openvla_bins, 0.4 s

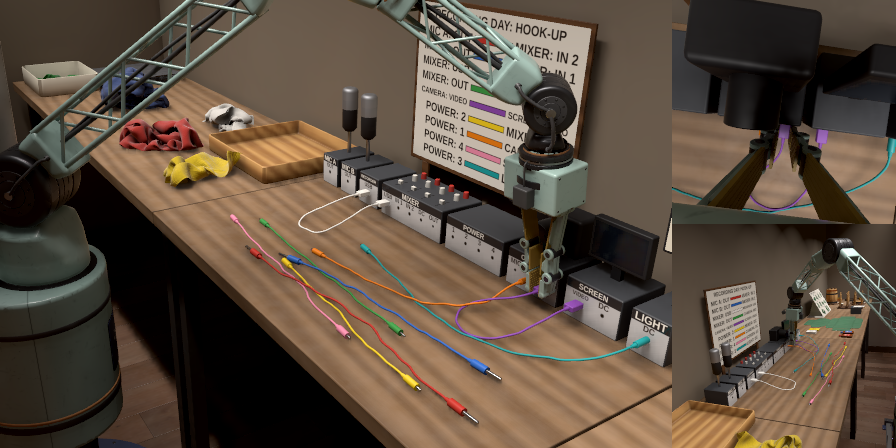R 376 105 1356, 9 89 45, 54 33 -77, 19. Base. Camera 686, 1 -92 -40

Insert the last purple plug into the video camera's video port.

129 128 129 129 128 129 48 128 128 128
